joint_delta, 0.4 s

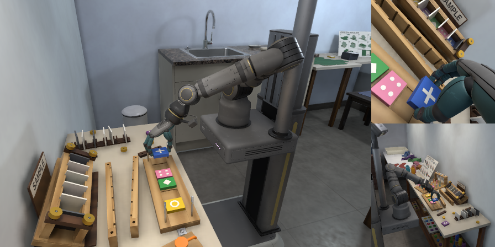R joints -108 53 -88 137 91 30 -41, 407 140 87, 0 0 -100, 100 -2 0, 47, tips 12 9 105, 21 68 105, 6 68 105. Torso joints 507. Base. Camera 532 837 540, -27 -86 -44, -96 29 1

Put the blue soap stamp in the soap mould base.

R554521598503657475389485t502518498i498491499m500491498 B500500500
